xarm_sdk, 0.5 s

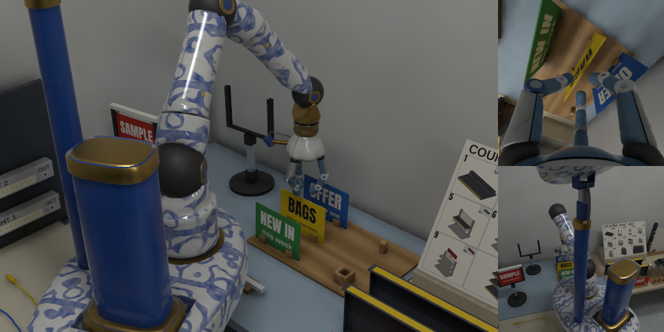R 440 -144 134, -5 2 -100, 89 -45 -6, 27, tips 0 -22 147, 19 11 147, -19 11 147. Base. Camera -1015 -550 1071, 81 30 -50, 33 -94 -4
arm.set_servo_cartesian([440.0, -144.2, 134.3, -176.6, 0.2, 63.5])
arm.set_gripper_position(164)
arm.move_thumb(0.0, -21.8, 146.6)
arm.move_index(18.6, 10.8, 146.7)
arm.move_middle(-18.9, 11.0, 146.7)
base.move(0.0, 0.0, 0.0)

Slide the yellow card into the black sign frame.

arm.set_servo_cartesian([439.8, -143.8, 117.0, -176.8, 0.2, 63.5])
arm.set_gripper_position(167)
arm.move_thumb(0.0, -21.7, 147.2)
arm.move_index(19.0, 10.6, 147.0)
arm.move_middle(-19.2, 11.2, 146.9)
